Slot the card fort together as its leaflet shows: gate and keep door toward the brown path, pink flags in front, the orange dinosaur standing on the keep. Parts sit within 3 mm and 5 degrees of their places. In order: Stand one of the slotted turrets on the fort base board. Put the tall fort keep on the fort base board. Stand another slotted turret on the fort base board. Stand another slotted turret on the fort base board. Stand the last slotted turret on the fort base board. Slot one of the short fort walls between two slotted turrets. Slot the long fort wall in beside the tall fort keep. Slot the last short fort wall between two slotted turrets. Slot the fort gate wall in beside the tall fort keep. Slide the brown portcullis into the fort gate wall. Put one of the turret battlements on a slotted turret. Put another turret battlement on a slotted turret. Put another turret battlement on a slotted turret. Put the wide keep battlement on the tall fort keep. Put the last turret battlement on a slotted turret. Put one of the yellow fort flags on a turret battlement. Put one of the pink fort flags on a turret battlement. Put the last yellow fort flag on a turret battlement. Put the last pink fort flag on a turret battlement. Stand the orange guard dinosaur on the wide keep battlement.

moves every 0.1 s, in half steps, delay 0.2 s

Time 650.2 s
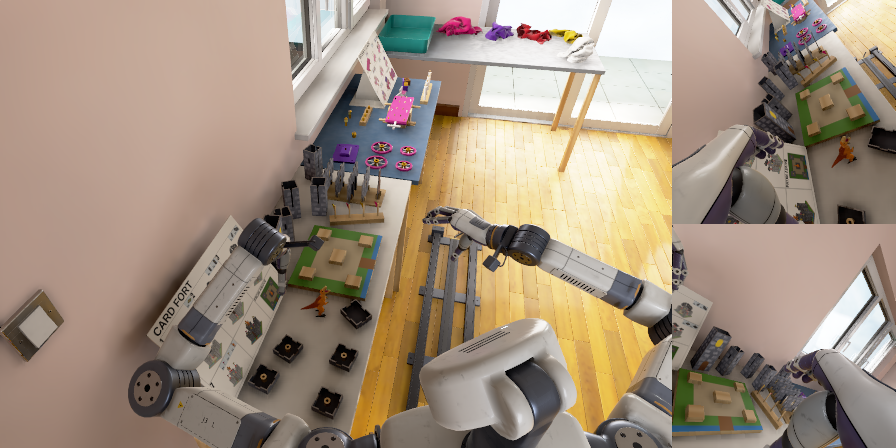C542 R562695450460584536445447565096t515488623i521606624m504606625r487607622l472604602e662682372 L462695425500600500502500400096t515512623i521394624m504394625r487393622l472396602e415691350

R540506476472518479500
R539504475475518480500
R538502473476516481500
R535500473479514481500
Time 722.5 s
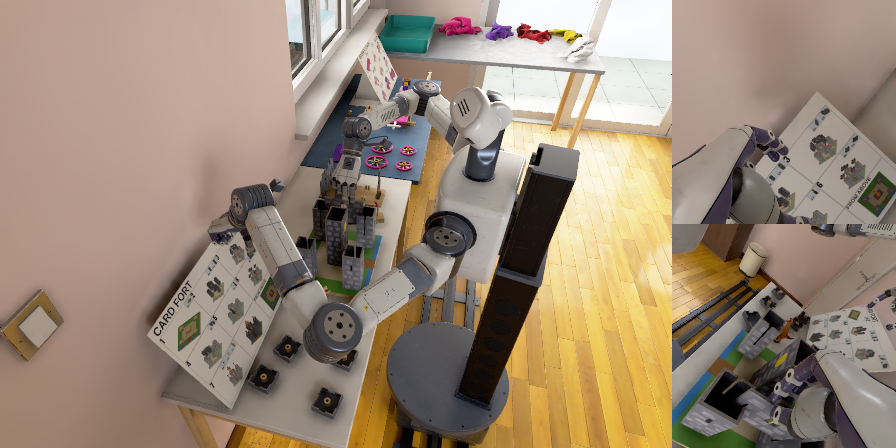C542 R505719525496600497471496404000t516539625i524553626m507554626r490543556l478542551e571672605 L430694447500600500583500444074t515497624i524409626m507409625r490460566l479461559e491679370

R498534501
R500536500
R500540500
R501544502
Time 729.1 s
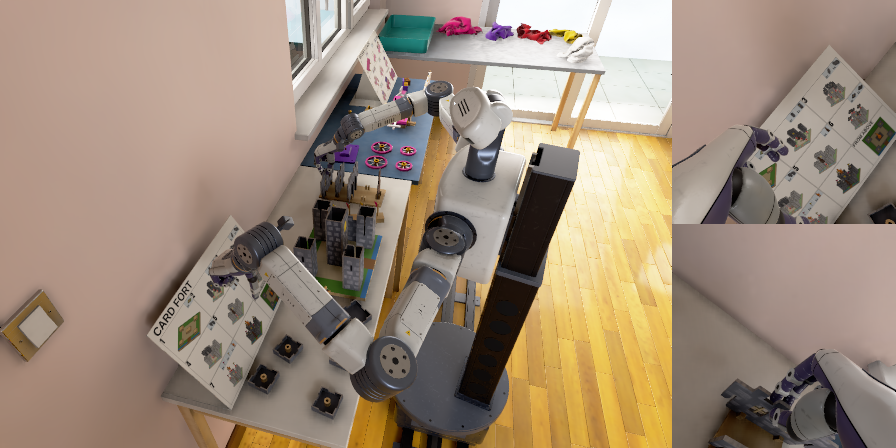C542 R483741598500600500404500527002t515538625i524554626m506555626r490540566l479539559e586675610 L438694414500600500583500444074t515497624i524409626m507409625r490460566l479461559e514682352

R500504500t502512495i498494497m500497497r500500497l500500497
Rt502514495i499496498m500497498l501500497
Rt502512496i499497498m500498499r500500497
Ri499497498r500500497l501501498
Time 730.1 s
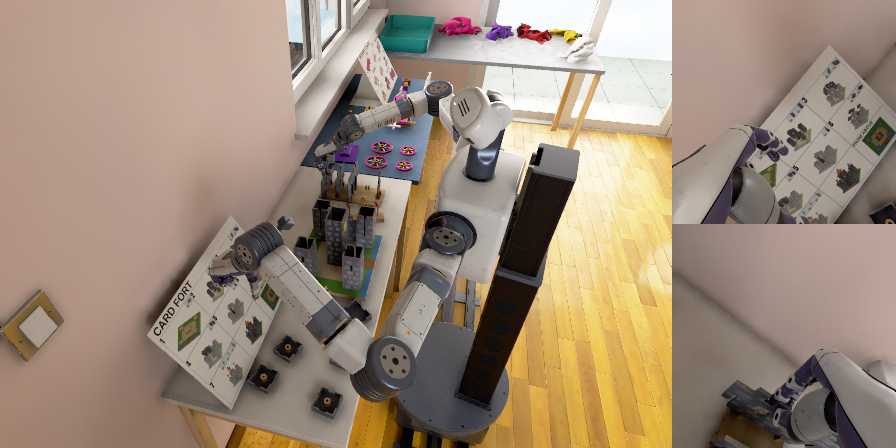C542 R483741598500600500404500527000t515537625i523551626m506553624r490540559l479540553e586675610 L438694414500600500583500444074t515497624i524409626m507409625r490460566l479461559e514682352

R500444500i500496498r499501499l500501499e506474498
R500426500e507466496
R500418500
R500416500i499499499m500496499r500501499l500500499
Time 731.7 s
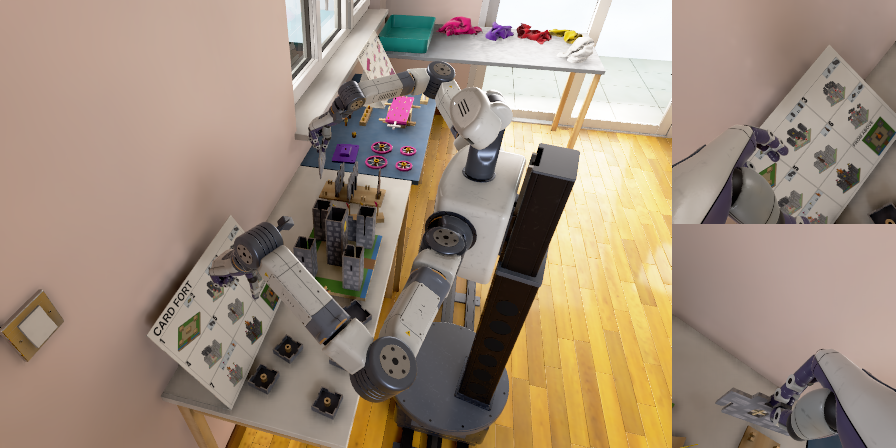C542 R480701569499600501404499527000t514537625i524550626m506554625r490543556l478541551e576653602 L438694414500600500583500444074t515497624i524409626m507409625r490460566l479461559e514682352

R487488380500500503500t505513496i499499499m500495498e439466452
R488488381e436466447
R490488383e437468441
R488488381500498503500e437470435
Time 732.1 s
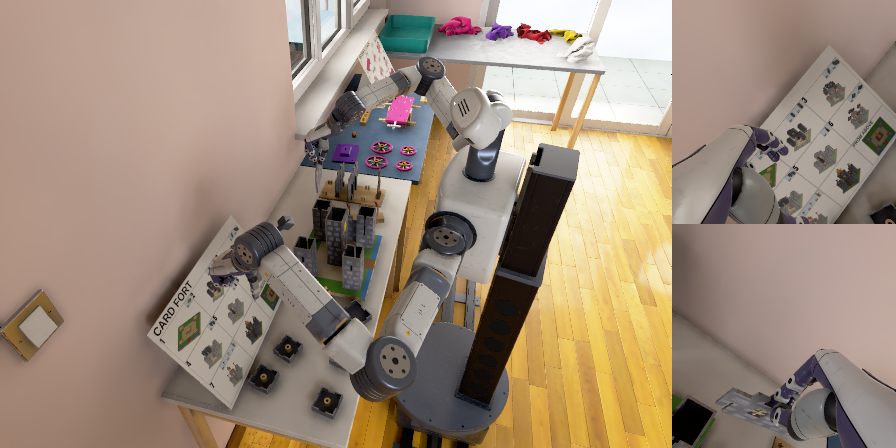C542 R478698546498600501404497527000t515537625i523550626m506554625r490543556l478541551e565646593 L438694414500600500583500444074t515497624i524409626m507409625r490460566l479461559e514682352

R488488381e439470428
R488488381
R491496384
R490510393
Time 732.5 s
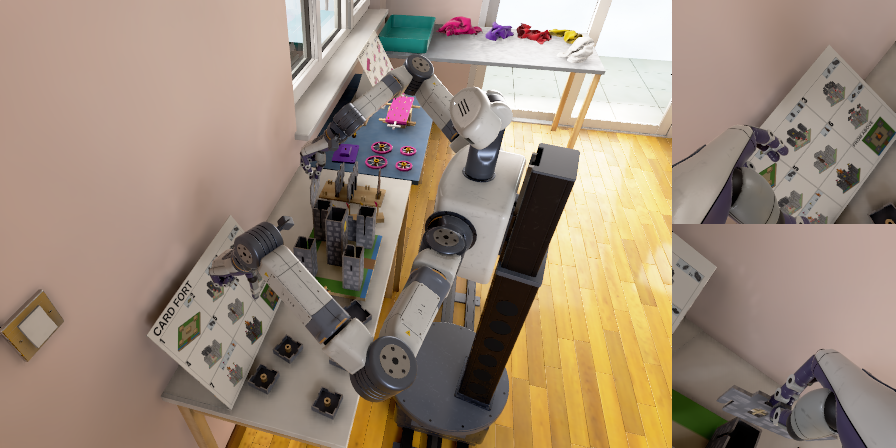C542 R476696523496600501404496526000t515537625i523551626m507553625r490543556l478541551e553640579 L438694414500600500583500444074t515497624i524409626m507409625r490460566l479461559e514682352

R494524419501500502500
R495536454e473504465
R498532486e487506488
R500520500e496504498
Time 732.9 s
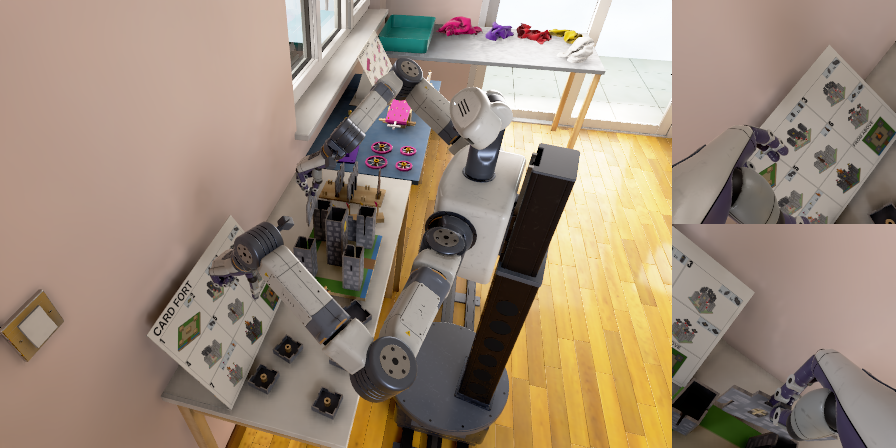C542 R474698504496600502404496526000t515537625i523551626m507553625r490543556l478541551e544640567 L438694414500600500583500444074t515497624i524409626m507409625r490460566l479461559e514682352

hold
R500500500
hold
hold
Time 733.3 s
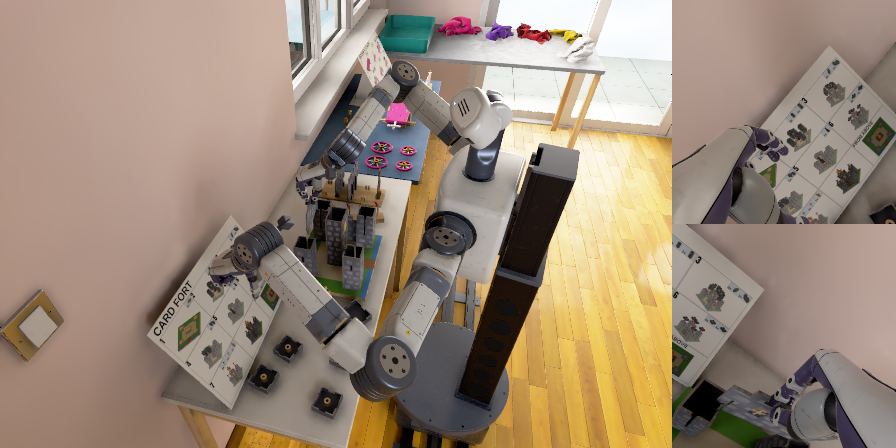C542 R474702503495600501404495526000t515537625i523551626m507553625r490543556l478541551e543640567 L438694414500600500583500444074t515497624i524409626m507409625r490460566l479461559e514682352

hold
R500502500500502500500
R498502501500506497500
R497504500499508496500
R497504500500510494500
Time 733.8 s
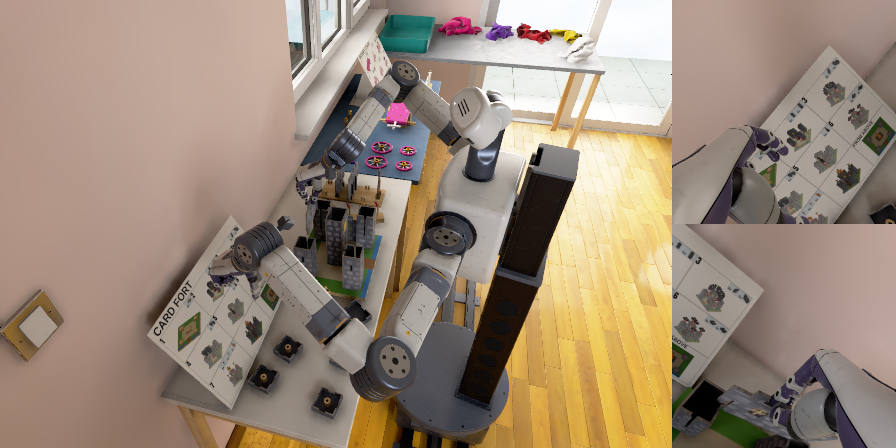C542 R474702503496600501404495527000t515537625i523551626m507553625r490543556l478541551e543640566 L438694414500600500583500444074t515497624i524409626m507409625r490460566l479461559e514682352

R497506500502510496500
R498504501502510496500
R498506501500510497500i500499499m499495497
R498508501500506497500
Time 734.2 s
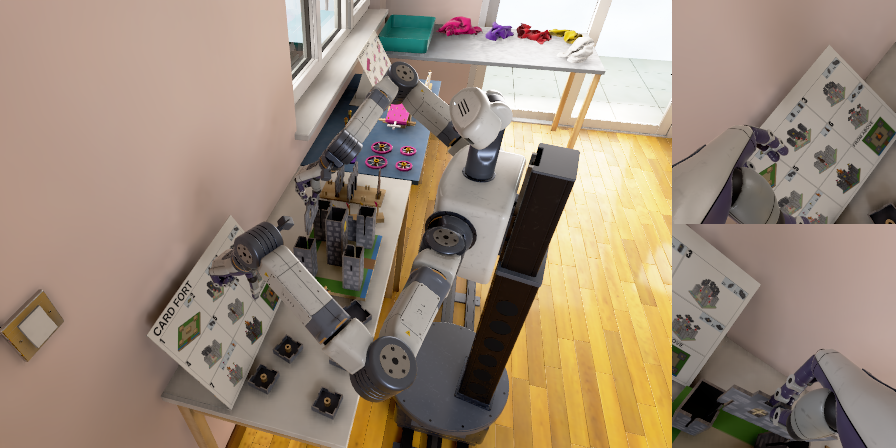C542 R474703503499600502406498533000t515537625i523551626m507553625r490543556l478541551e541640564 L438694414500600500583500444074t515497624i524409626m507409625r490460566l479461559e514682352

R498512501
R500512500
R500512500500502500500
R500508500
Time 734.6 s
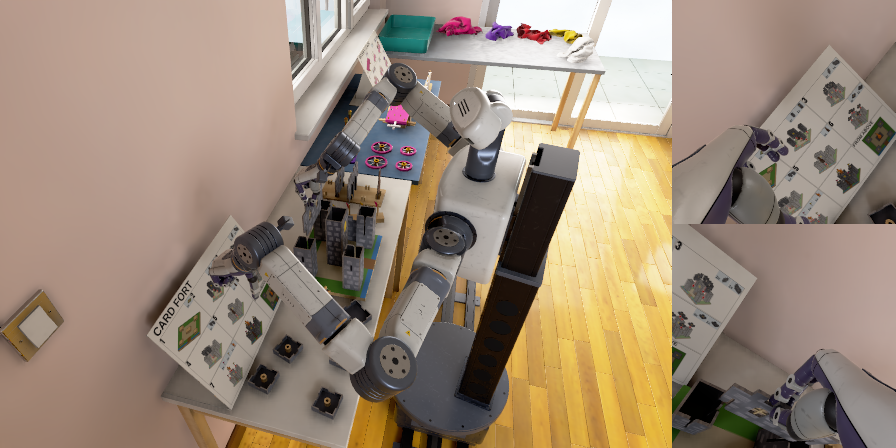C542 R473704504501600502407500537000t515537625i524551626m506553624r490543556l478541551e540641563 L438694414500600500583500444074t515497624i524409626m507409625r490460566l479461559e514682352

hold
hold
hold
R500488500
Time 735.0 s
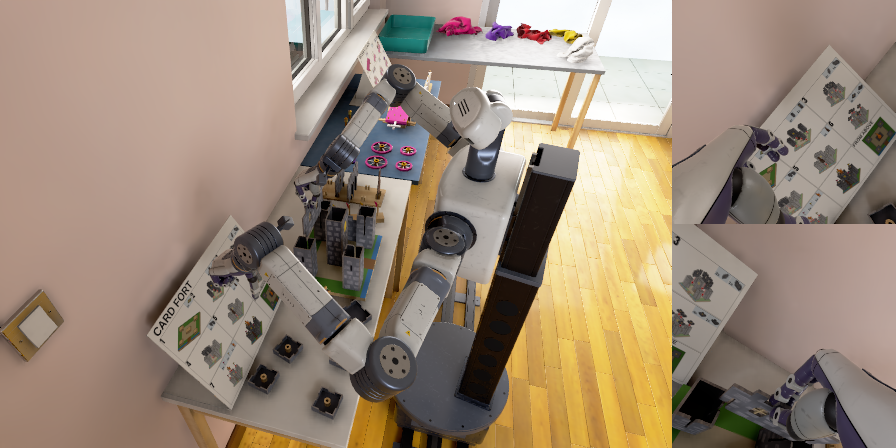C542 R473706504501600502407500538000t515537625i524551626m506553624r490543556l478541551e540642563 L438694414500600500583500444074t515497624i524409626m507409625r490460566l479461559e514682352

R500474500
R500466500
R500470500
R500482500
hold
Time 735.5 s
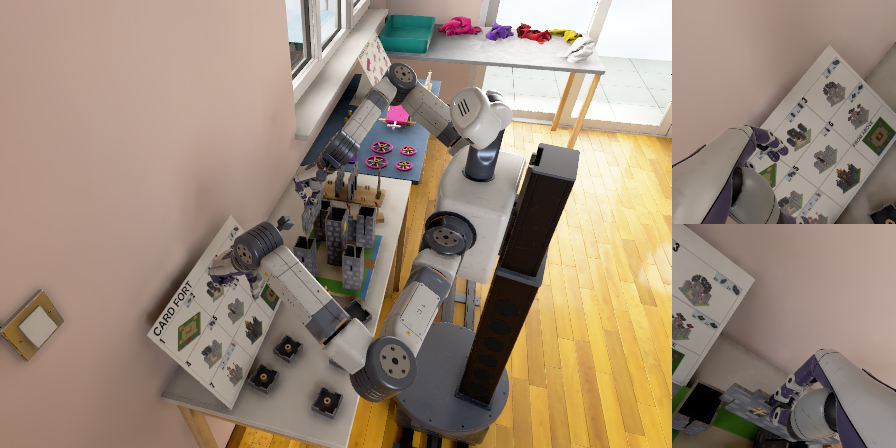C542 R473701504501600502407500538000t515537625i524551626m506553624r490543556l478541551e541640563 L438694414500600500583500444074t515497624i524409626m507409625r490460566l479461559e514682352

R500498500
hold
hold
R500506500497498500500
R500514500497494500500
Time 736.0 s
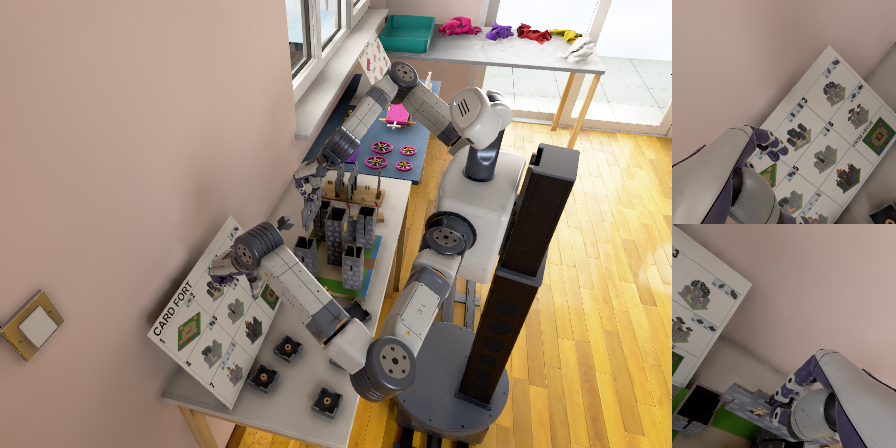C542 R474699504501600502407500538000t515537625i524551626m506553624r490543556l478541551e541639563 L438694414500600500583500444074t515497624i524409626m507409625r490460566l479461559e514682352

R500518500496492498500e501506510
R500518500497492500500
R500516500497496500500
R500516500
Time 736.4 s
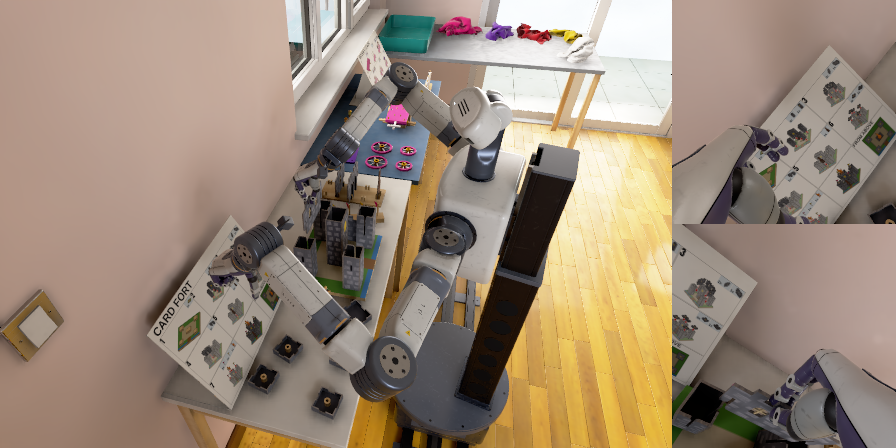C542 R473702503501600500406501534000t515537625i524551626m506553624r490543556l478541551e541641565 L438694414500600500583500444074t515497624i524409626m507409625r490460566l479461559e514682352

R500514500
R500516500
R500524500
R500532500
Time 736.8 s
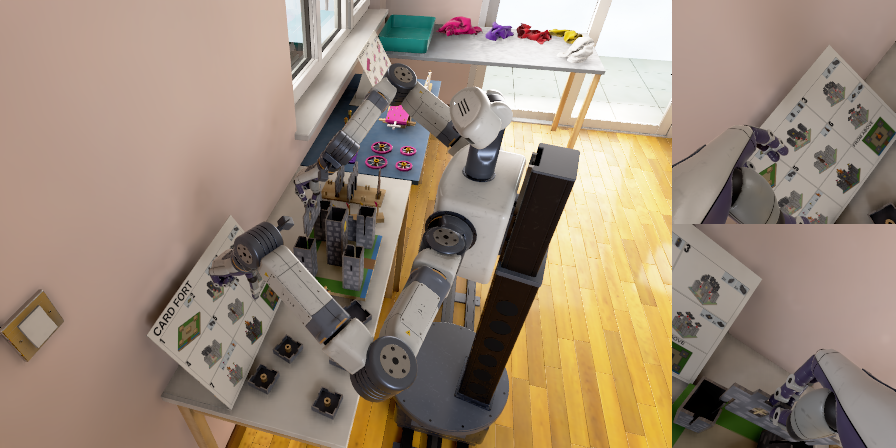C542 R473705503501600499406501533000t515537625i524551626m506553624r490543556l478541551e541642565 L438694414500600500583500444074t515497624i524409626m507409625r490460566l479461559e514682352

R500540500
R500544500
R500544500
R500538500
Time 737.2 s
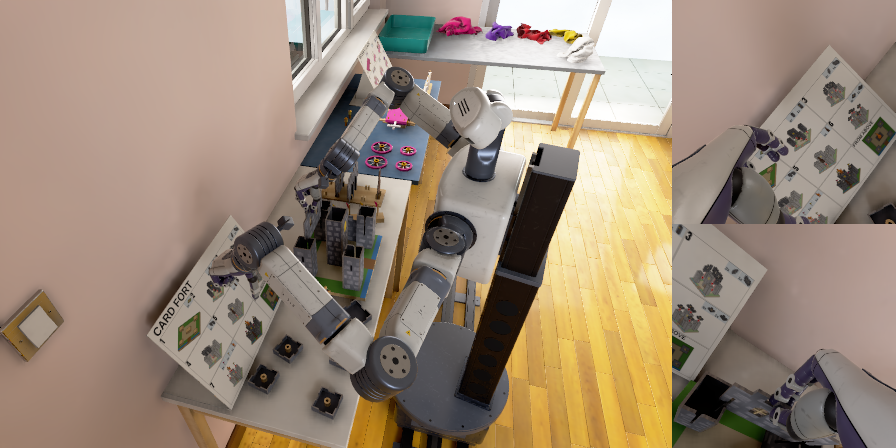C542 R473712503501600499406501533000t515537625i524551626m506553624r490543556l478541551e539646566 L438694414500600500583500444074t515497624i524409626m507409625r490460566l479461559e514682352

R500522500
hold
hold
R503502500500498500500
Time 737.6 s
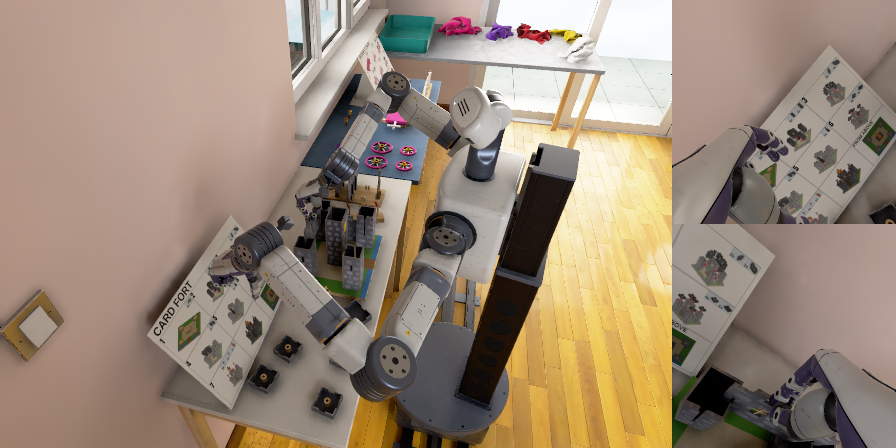C542 R473717503501600499406501533000t515537625i524551626m506553624r490543556l478541551e537648566 L438694414500600500583500444074t515497624i524409626m507409625r490460566l479461559e514682352

R501504502
R501510502e501500502
R500516500e499502498
R499524498e496508498
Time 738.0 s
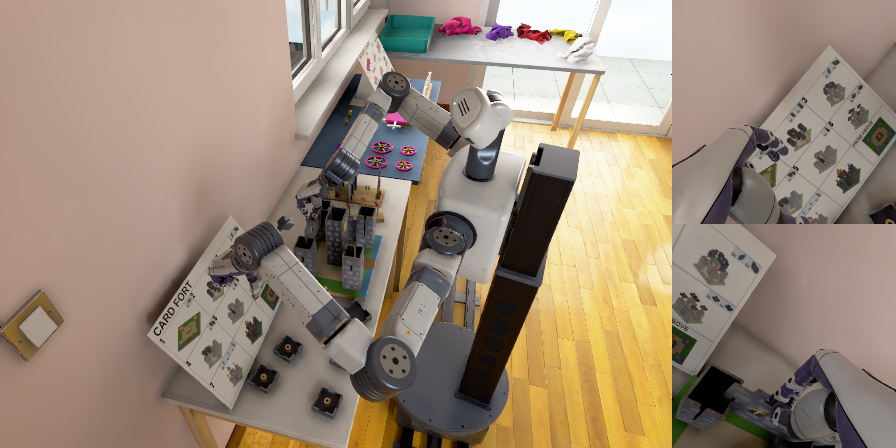C542 R474718504501600499405501532000t515537625i524551626m506553624r490543556l478541551e537648566 L438694414500600500583500444074t515497624i524409626m507409625r490460566l479461559e514682352

R499528498e493512498
R500520500
hold
R500500500
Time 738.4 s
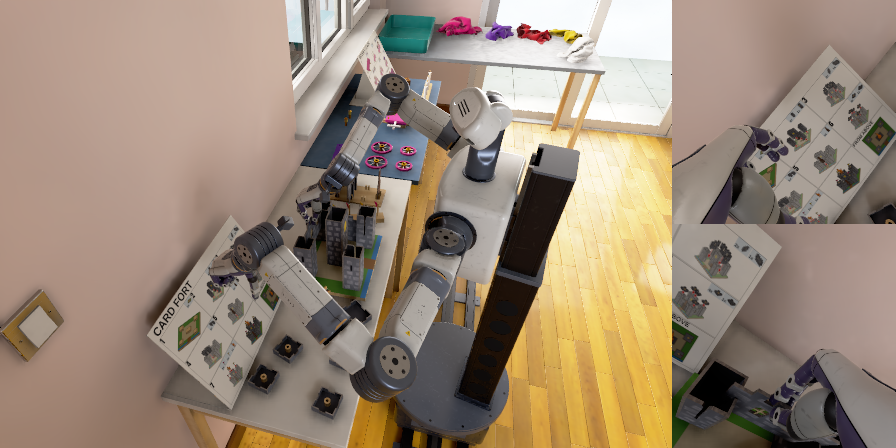C542 R474723503501600499405501532000t515537625i524551626m506553624r490543556l478541551e536650566 L438694414500600500583500444074t515497624i524409626m507409625r490460566l479461559e514682352

hold
hold
R500512500
R500526500499498498500
R500540500497498497500
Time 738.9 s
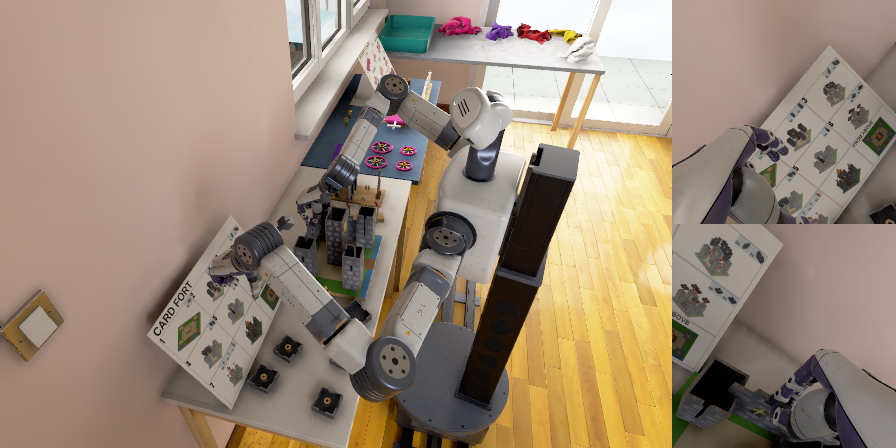C542 R474723503501600499405501532000t515537625i524551626m506553624r490543556l478541551e536650566 L438694414500600500583500444074t515497624i524409626m507409625r490460566l479461559e514682352

R500546500498500494500
R500550500
R500548500
R500536500e492514496
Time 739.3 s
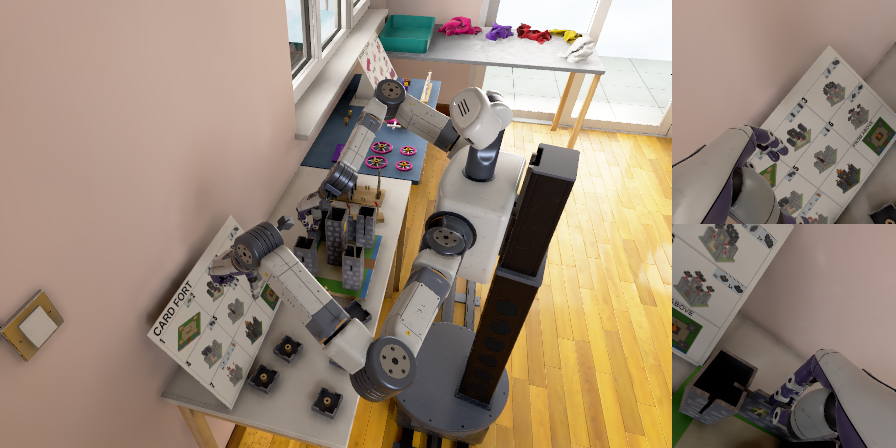C542 R474732503504600498405504532000t515537625i524551626m506553624r490543556l478541551e534656566 L438694414500600500583500444074t515497624i524409626m507409625r490460566l479461559e514682352

R500526500
R500518500 L500500500
R500514500
R500508500
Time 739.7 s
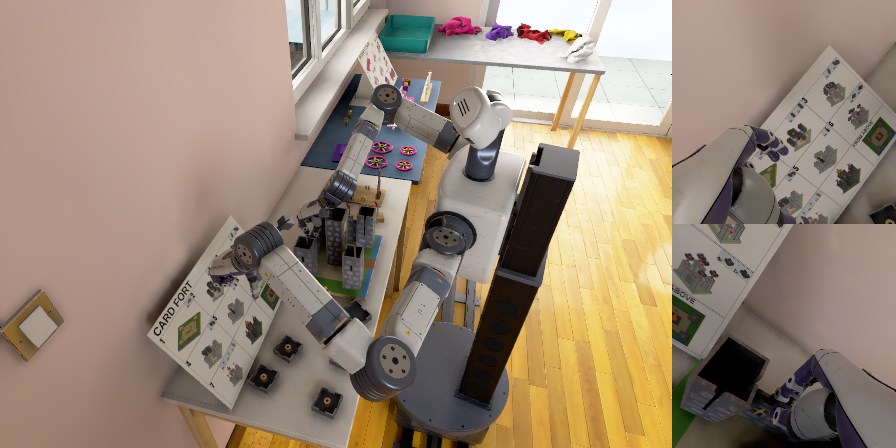C542 R474738503504600498405504532000t515537625i524551626m506553624r490543556l478541551e532658565 L438694414500600500583500444074t515497624i524409626m507409625r490460566l479461559e514682352

hold
hold
R500502500t502507498i500499500m500498499
R498502501t500499500i500501500m500499500
Rt500498500i500502500m500502500
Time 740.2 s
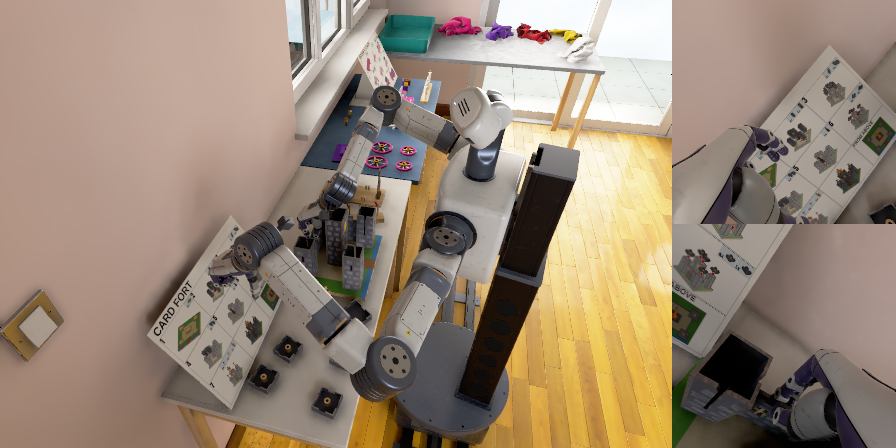C542 R474739503504600498405504532000t515537625i524551626m506553624r490543556l478541551e532659565 L438694414500600500583500444074t515497624i524409626m507409625r490460566l479461559e514682352

Rt500496500i500504501m500504500
Rt500493499i500514500m500510500r500499502l500499501
Ri501516499m500507501r500500504l501497503
Rt500498500i500511500r500499504l501498505
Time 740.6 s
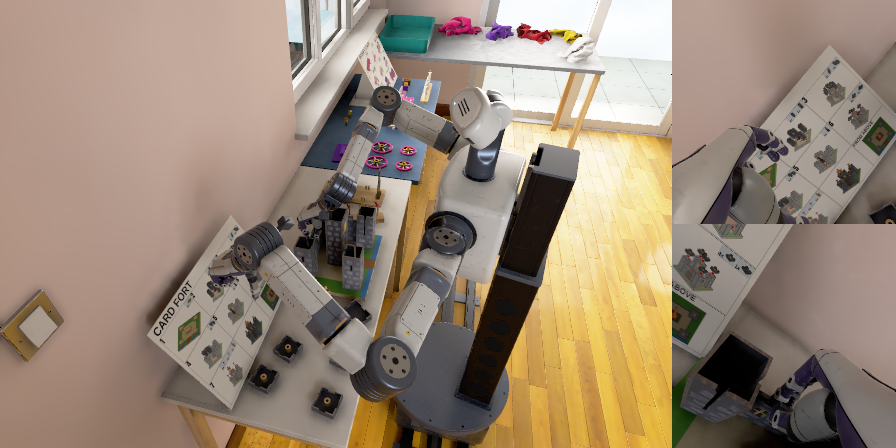C542 R474739503504600498405504532006t515534625i523553626m506556624r490543556l478541551e532659565 L438694414500600500583500444074t515497624i524409626m507409625r490460566l479461559e514682352

Rt500501500i500501500
Rr500497504
R497498500i500497499r500498505l500500502
R496498501t500501500
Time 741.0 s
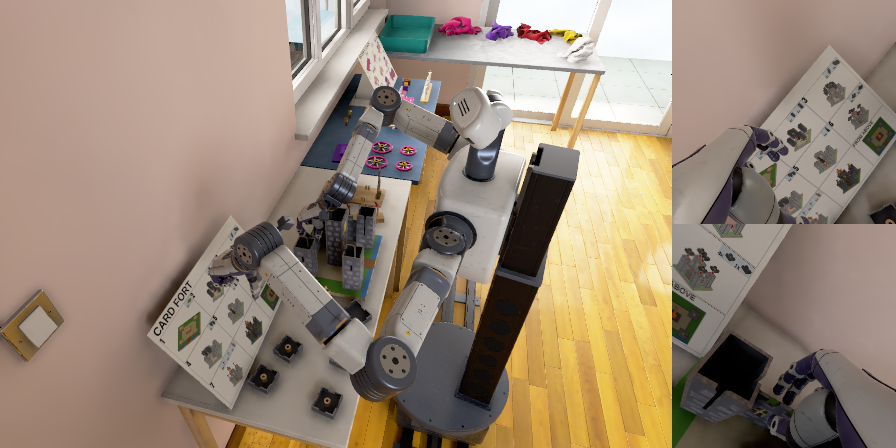C542 R474739503504600498405504532018t515530625i524564626m506562625r490542561l479539556e532659565 L438694414500600500583500444074t515497624i524409626m507409625r490460566l479461559e514682352

Rl500500502
Rr500500501
Rl501500502
Rm500501500
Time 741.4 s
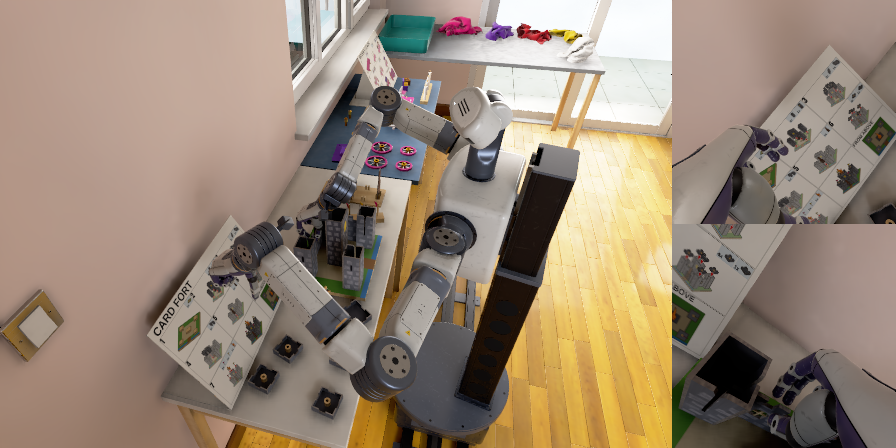C542 R473739504504600498405504532016t515531625i524563626m506562625r490540566l478539559e532659565 L438694414500600500583500444074t515497624i524409626m507409625r490460566l479461559e514682352

R500498500
R500480500
R500456500
R501428504e519460507
R505416515t500499500i500501500e529452515
R512424542e542458537
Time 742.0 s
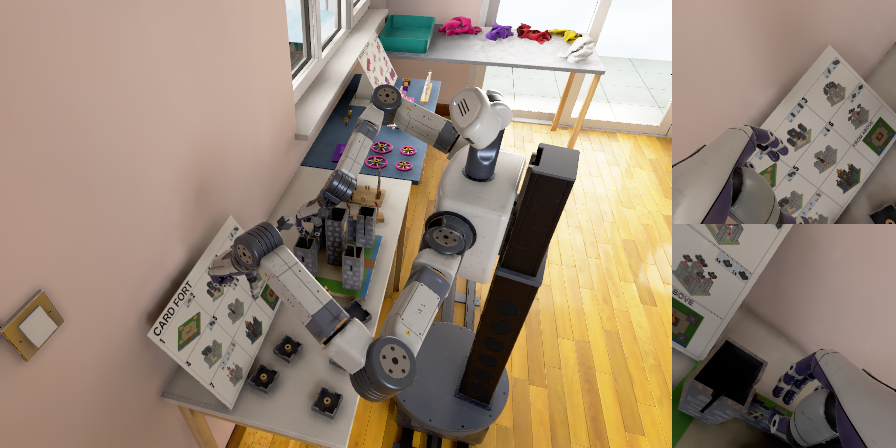C542 R473734504504600498405504532017t515531625i524563626m506563625r490540566l479539559e534655566 L438694414500600500583500444074t515497624i524409626m507409625r490460566l479461559e514682352

R520446573500498500500e555472561
R525474600e565490579
R526494614501498502500e571502587
R529508617e575512586
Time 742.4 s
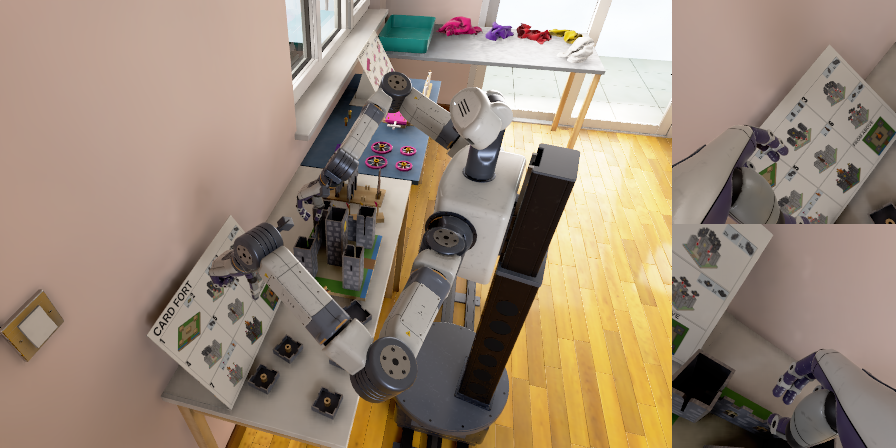C542 R476720513503600498405504531018t515530625i524563626m506563625r490540566l479539559e544649576 L438694414500600500583500444074t515497624i524409626m507409625r490460566l479461559e514682352

R530510619501498502500e580516582
R530508619e585518575
R530508619500498500500e587520568
R529508617500498500500e589524561
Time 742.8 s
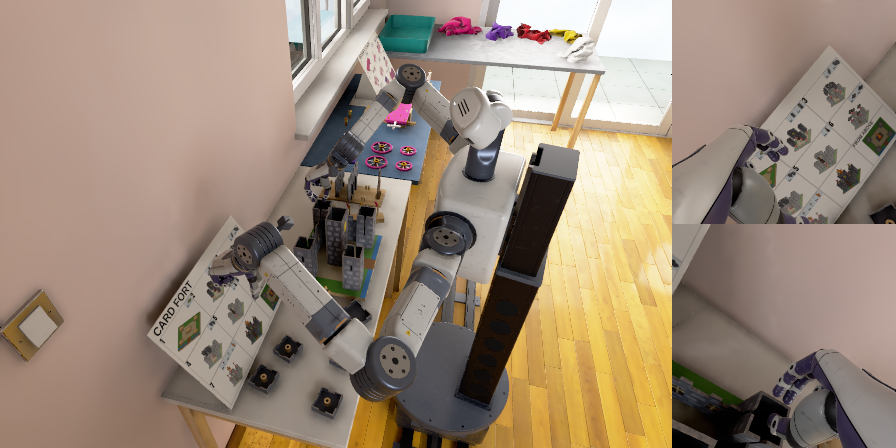C542 R481721536502600499405503530018t515530625i524563626m506563625r490540566l479539559e559652592 L438694414500600500583500444074t515497624i524409626m507409625r490460566l479461559e514682352

R529508617501498502500e589526555
R529508617e587528547
R530508619501498502500e586528540
R529510617e587528534
